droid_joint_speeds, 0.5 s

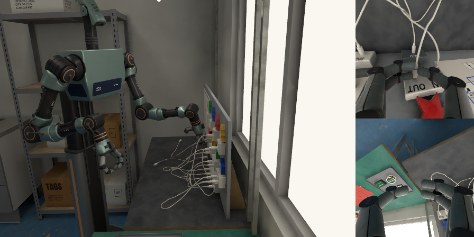R joints -30 13 138 8 -85 -81, 333 -261 219, 37 0 -93, 0 100 0, 22, tips 0 -20 129, 12 19 131, -12 19 131. L joints 14 4 86 -16 -90 -68, 529 339 158, 16 33 -93, -43 87 24, 5, tips 0 13 131, 12 -7 131, -12 -10 131. Torso joints 888. Base. Camera 1029 -1083 740, -41 87 -27, 91 41 -3

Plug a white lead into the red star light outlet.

[0.01, -0.02, -0.01, -0.01, -0.01, -0.01, 0.82, 0.000, 0.000, 0.000, 0.000, 0.000, 0.000, 0.000, 0.000, 0.000, 0.10, 0.02, -0.13, 0.02, 0.03, 0.00, 1.00, 0.000, -0.009, -0.008, 0.000, 0.009, -0.005, 0.000, 0.007, -0.005, 0.000, 0.000, 0.000, 0.000]
